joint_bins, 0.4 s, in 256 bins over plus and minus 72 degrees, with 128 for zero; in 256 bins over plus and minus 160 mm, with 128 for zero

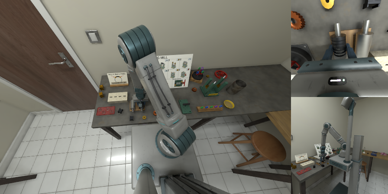R joints -36 39 -12 133 44 11 -18, 384 150 832, 1 1 -100, -1 100 1, 42. Torso joints 568. Base. Camera -8 145 1565, 53 -4 -85, -8 -100 0

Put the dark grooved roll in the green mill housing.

123 123 122 130 125 133 132 74 128 128 128 128
